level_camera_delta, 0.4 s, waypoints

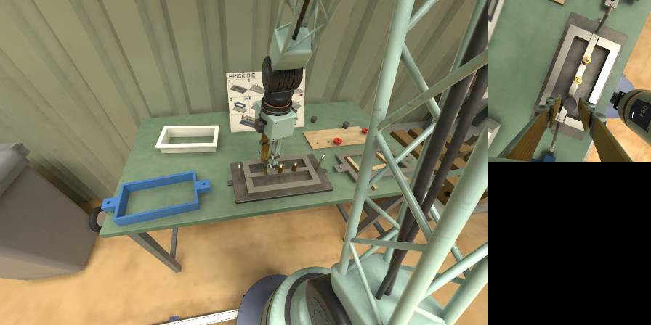R 93 533 486, -1 100 0, 39 1 -92, 47. Base. Head -11 48. Camera 648, 0 74 67, 100 0 0

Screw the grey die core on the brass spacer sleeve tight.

R500500500500424500500 B500500500
